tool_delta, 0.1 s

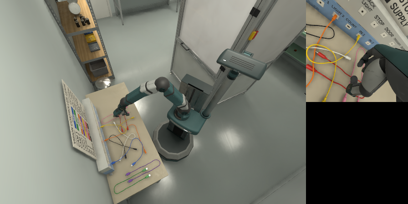R -283 1149 587, 17 97 15, -96 20 -17, 17, tips 17 24 106, 17 70 107, 6 43 74. Base. Camera 1283, 1 84 54, 100 -1 0

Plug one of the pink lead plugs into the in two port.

R501500501500500499500t500499500i500500500m500501500 B499500490
